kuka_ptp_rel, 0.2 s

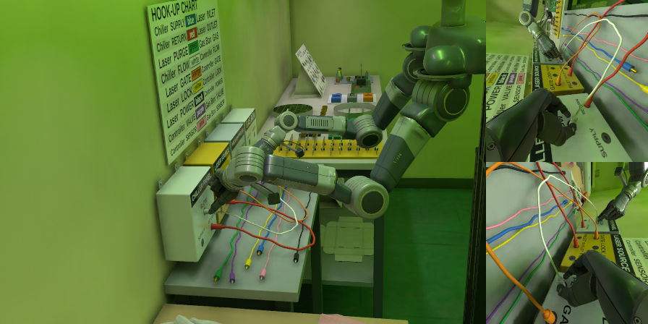R joints 19 41 -45 71 54 -51 -90, 651 -45 92, 70 1 -72, -1 100 0, 5, tips 20 34 124, 16 63 126, 7 45 63, -10 43 56, -22 42 51. L joints 32 48 -9 63 57 -86 -119, 649 315 162, 69 1 -73, -1 100 0, 6, tips 18 -33 123, 16 -62 125, 6 -45 63, -10 -43 56, -22 -42 51. Torso joints 647. Base. Camera 264 1499 730, 23 -91 -34, -97 -21 -8

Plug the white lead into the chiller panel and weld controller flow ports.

R: PTP_REL {A1 2.90, A2 -4.62, A3 -0.79, A4 9.56, A5 -8.02, A6 -2.84, A7 8.12}
R: GRIP(8.8)
R: SET_thumb({thumb_x -1.0, thumb_y -0.9, thumb_z 0.0})
R: SET_middle({middle_x 0.0, middle_y -0.5, middle_z 2.7})
R: SET_ring({ring_x 0.1, ring_y -0.8, ring_z 2.3})
R: SET_little({little_x -0.7, little_y -0.4, little_z 2.6})
L: PTP_REL {A1 1.39, A2 -5.23, A3 0.34, A4 11.40, A5 -2.50, A6 -1.05, A7 7.33}
L: GRIP(8.4)
L: SET_thumb({thumb_x -1.1, thumb_y 0.2, thumb_z 0.7})
L: SET_index({index_x 0.4, index_y -1.0, index_z 0.2})
L: SET_middle({middle_x 0.0, middle_y 0.0, middle_z 2.2})
L: SET_ring({ring_x 0.1, ring_y 1.8, ring_z 2.3})
L: SET_little({little_x 0.1, little_y 1.6, little_z 3.1})
